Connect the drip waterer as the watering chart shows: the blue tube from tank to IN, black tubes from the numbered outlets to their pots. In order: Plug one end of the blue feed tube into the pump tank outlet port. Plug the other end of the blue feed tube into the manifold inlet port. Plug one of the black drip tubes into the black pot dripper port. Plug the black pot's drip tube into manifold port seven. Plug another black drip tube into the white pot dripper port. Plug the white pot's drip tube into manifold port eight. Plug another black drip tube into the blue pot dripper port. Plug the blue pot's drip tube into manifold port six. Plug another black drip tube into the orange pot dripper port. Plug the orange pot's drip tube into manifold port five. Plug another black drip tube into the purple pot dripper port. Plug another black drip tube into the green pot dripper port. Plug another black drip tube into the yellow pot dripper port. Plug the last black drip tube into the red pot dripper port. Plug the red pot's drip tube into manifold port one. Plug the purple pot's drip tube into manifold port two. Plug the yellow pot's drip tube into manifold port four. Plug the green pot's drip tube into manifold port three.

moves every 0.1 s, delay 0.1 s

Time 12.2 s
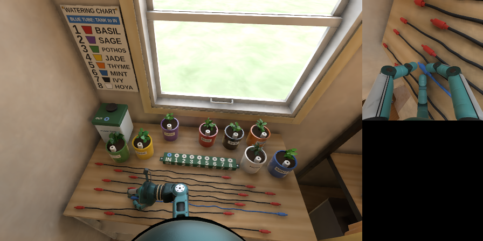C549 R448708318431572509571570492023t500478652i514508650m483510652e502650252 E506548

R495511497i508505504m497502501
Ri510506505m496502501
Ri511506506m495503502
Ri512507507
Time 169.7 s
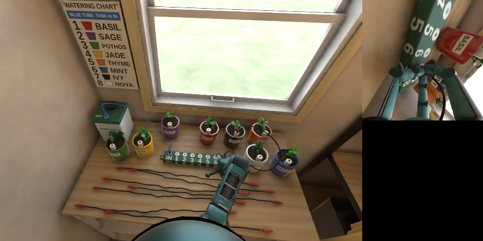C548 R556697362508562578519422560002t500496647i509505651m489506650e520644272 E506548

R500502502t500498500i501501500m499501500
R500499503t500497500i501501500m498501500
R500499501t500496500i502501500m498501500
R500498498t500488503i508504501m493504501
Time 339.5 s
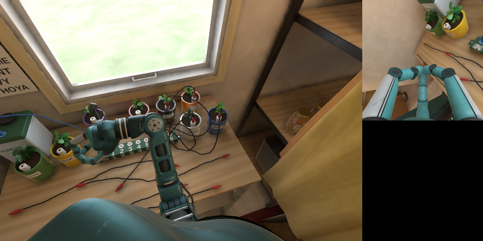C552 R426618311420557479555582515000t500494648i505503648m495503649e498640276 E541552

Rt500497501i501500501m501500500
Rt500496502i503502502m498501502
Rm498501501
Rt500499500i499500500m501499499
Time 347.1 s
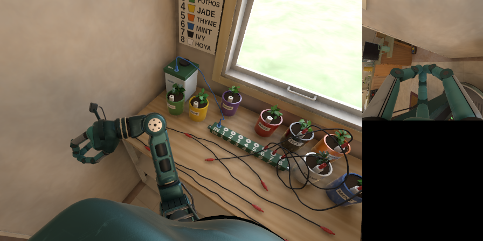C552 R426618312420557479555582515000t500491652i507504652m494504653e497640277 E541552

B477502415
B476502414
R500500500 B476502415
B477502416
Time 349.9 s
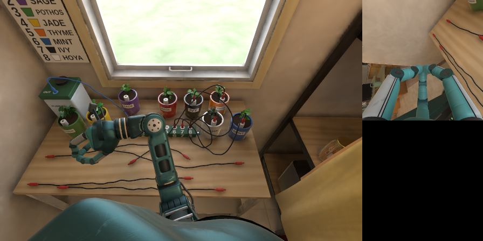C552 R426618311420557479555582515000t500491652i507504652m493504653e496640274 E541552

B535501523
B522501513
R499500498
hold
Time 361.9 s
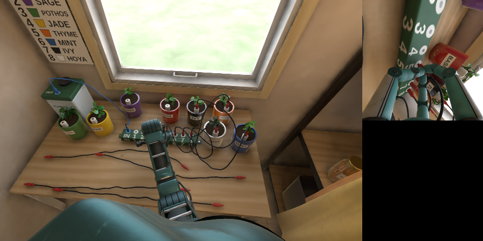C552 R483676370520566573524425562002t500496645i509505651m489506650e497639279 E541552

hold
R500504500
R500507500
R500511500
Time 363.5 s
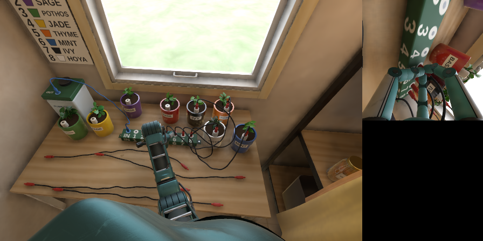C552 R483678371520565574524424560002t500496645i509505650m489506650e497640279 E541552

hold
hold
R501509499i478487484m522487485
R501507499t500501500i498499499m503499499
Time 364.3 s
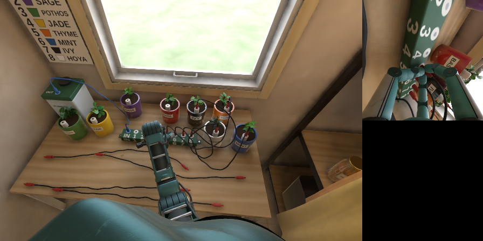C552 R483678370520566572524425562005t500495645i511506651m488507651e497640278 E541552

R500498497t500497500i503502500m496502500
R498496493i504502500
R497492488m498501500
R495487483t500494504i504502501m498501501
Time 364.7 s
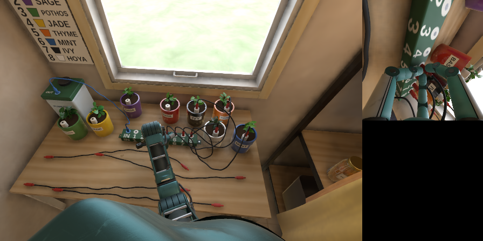C552 R483677368520566572524425562011t500492645i514508651m485509650e497640277 E541552

R494481479t500491505i504502501m497502501
R492476476t500490506m497502502
R486470473503501505500t500492504i502501501
R480468470506501512500
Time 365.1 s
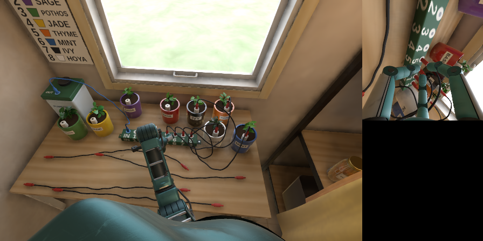C552 R480670360519566573524425562022t500483650i518510652m482510652e497642272 E541552

R476473469506501521500t500497501i501501501
R476480469503501528500
R480487470499500531500
R486490472496498530500
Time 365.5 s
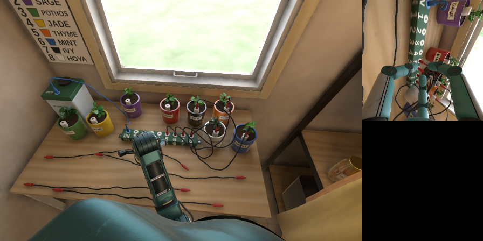C552 R471659348503564577545431556027t500478652i519511652m481511653e500646263 E541552

R493492474494498529500
R500493476493499529500
R507494479492500529500
R514494482492502529500
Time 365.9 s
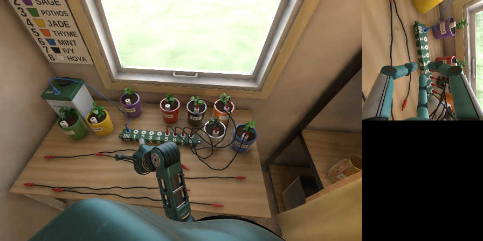C552 R466655336474565571568459561028t500478652i519511653m481511653e507648253 E541552

R522494485492505528500
R528496488492509528500
R532499494492512525500
R533502498492514522500
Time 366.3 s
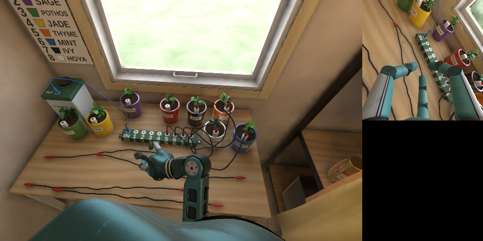C552 R474652329453558567581498559028t500478652i519511653m481511653e510649243 E541552

R532504502494514516500
R528505503496512511500
R519503498498508506500
R510501493499504502500
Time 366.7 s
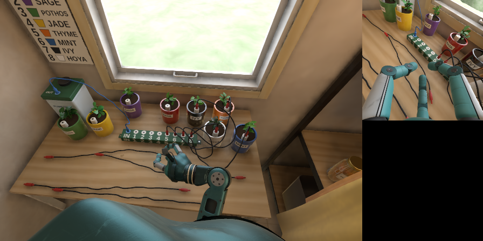C552 R487653329452552571588524542028t500478652i519511653m481511653e509649237 E541552

R504500494
hold
R500501500500500500500
hold
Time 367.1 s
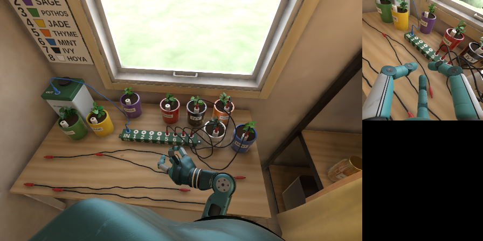C552 R490653327454552572589526538028t500478652i519511653m481511653e507649235 E541552

R500500500
R500495500e500495501
R500487500e500487501
R500479500e500480501
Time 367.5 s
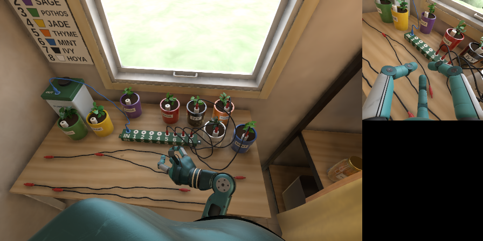C552 R490653327454552572589526538028t500478652i519511653m481511653e507649235 E541552

R500474500e501478502
R500474500e501478502
R500475500e501478501
R500478500e500478500
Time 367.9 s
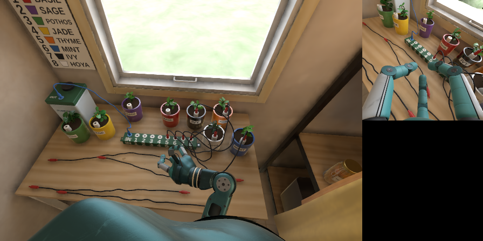C552 R490652327454552572589526538028t500478652i519511653m481511653e508649236 E541552

R500484500e499478498
R500492500e499485498
hold
hold
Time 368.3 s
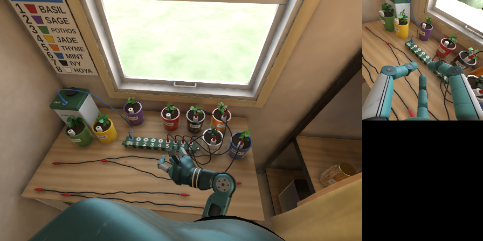C552 R490653327454551572589526539028t500478652i519511653m481511653e507649235 E541552

hold
hold
B499500500
B495500503
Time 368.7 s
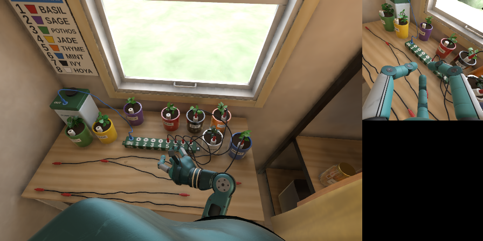C552 R490653327454552572589526538028t500478652i519511653m481511653e507649235 E541552

B486500508
R499500499 B474500518
B463499530
R496499497 B454498539
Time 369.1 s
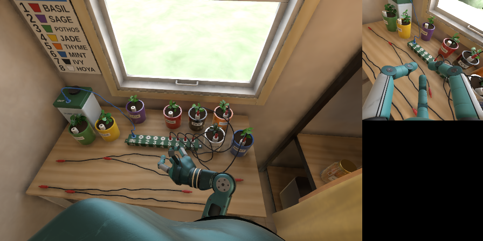C552 R490654327453552572588526539028t500478652i519511653m481511653e508649236 E541552

B446497542
B438496545
B434495546
B431495546
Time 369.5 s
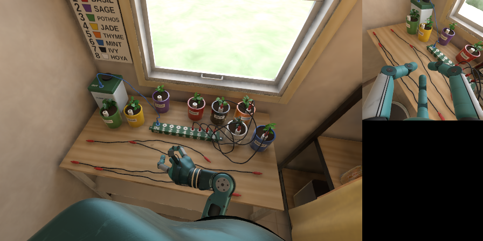C552 R490654327453552572589526538028t500478652i519511653m481511653e510649237 E541552

B430495543
B431495541
B434495539
B439496534
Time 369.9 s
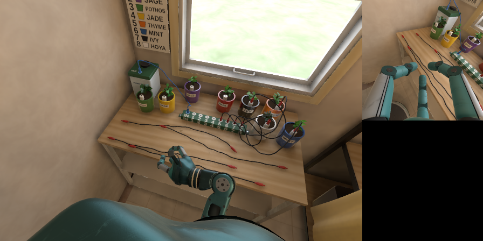C552 R490653328454552572589526538028t500478652i519511653m481511653e510649238 E541552

B446496527
B454497522
B464497516
B475498510
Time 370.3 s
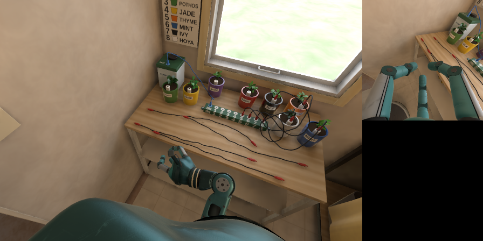C552 R490653328454551572589526538028t500478652i519511653m481511653e509649237 E541552

B487498503
B497498502
B506498509
B513498522
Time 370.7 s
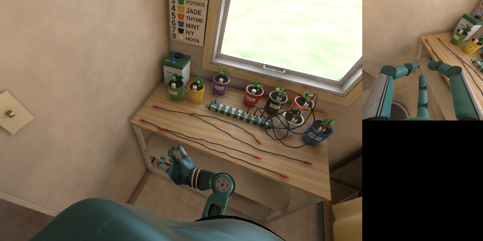C552 R490653328454551572589526538028t500478652i519511653m481511653e508649235 E541552

B518498536
B524499549
B530500559
R500500501 B535501569
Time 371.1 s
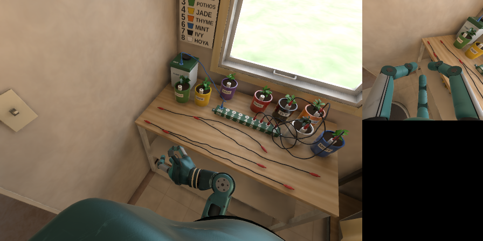C552 R490653328454551572589526538028t500478652i519511653m481511653e507649234 E541552

B539502577
B543503584
B546503589
B549504591
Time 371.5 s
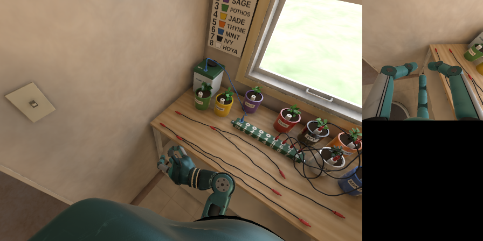C552 R490653328454551572589526538028t500478652i519511653m481511653e506649233 E541552

R499500501 B550505594
B551505595
B551506592
B550506588
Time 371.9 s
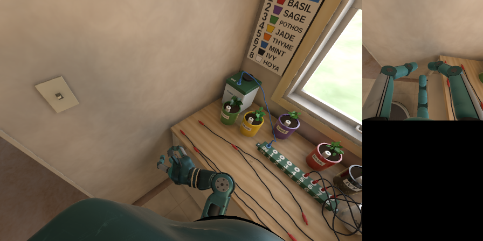C552 R490653328454551572589526538028t500478652i519511653m481511653e506649233 E541552

B548505584
B545505577
R499500499 B543505572
B538504563
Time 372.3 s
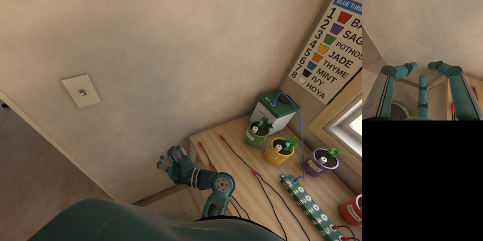C552 R490653328454551572589526538028t500478652i519511653m481511653e506649233 E541552

R500500500 B533504552
B528503543
B522503533
R500500499 B515502522
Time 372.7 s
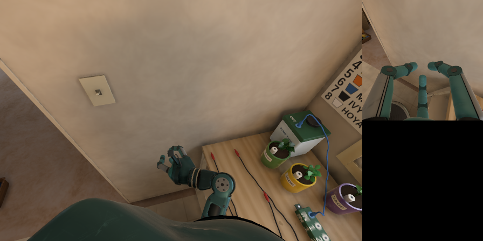C552 R490653327454552572589526538028t500478652i519511653m481511653e506649234 E541552

B509502513
hold
hold
hold
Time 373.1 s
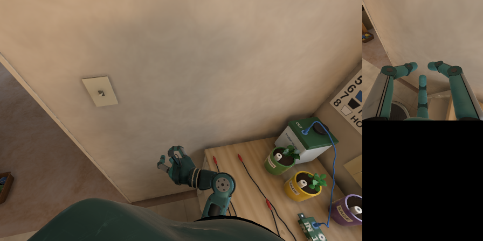C552 R490654327454552572589526538028t500478652i519511653m481511653e507649235 E541552

hold
hold
hold
hold
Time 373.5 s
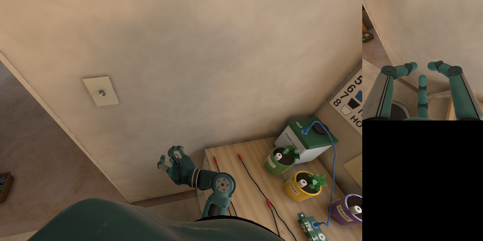C552 R490653328454552572589526538028t500478652i519511653m481511653e507649235 E541552

hold
B500500500 E497500
E482500
E455500
E423500
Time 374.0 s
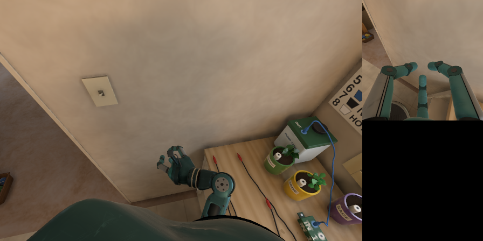C552 R489653327452551571588526540028t500478652i519511653m481511653e507649235 E540552

E391500
E366500
E348500
E340500
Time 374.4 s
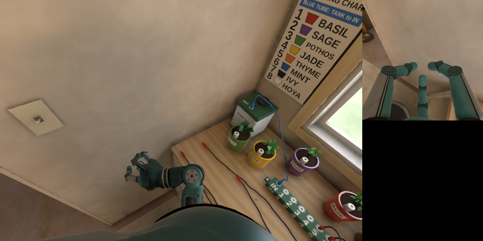C552 R453653315429552548566526570028t500478652i519511653m481511653e505649237 E518552

E342500
E354500
E375500
E404500
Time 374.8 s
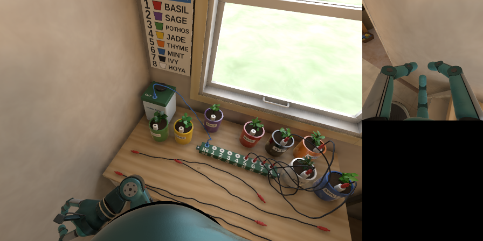C552 R411653267415551494509526596028t500478652i519511653m481511653e501649238 E480552

E438500
hold
hold
hold
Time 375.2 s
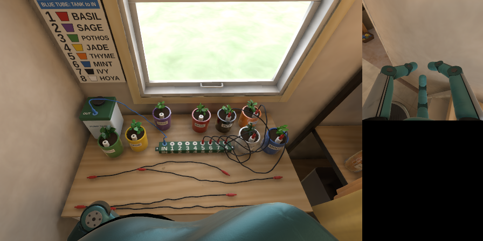C552 R404653235421551466476526594028t500478652i519511653m481511653e498649238 E461552

hold
hold
hold
R499495503500501499500
R499490508499503498500
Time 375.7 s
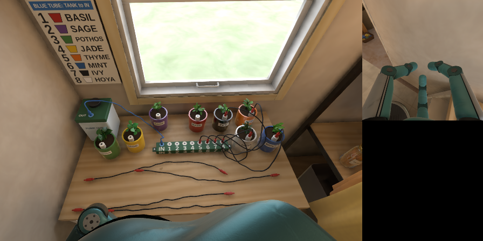C552 R404653234422551465475526593028t500478652i519511653m481511653e498649238 E460552

R497491519497508496500
R495496530494513493500
R494501541492517491500
R494505549490519490500
